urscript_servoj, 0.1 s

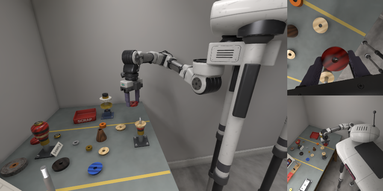R joints 39 103 -75 129 -70 93 -77, 553 168 166, 0 0 -100, -18 -98 0, 55. Torso joints 637. Base. Camera 192 670 421, 48 -81 -33, -87 -50 -2
servoj([0.6747, 1.8032, -1.3098, 2.2442, -1.2302, 1.6268, -1.3489])
rq_move(127)
set_torso([0.637])
set_base([0.000, 0.000, 0.0000])

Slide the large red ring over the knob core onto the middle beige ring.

servoj([0.5623, 1.8224, -1.2847, 2.2920, -1.1929, 1.6099, -1.1842])
rq_move(150)
set_base([0.000, 0.000, -0.0002])
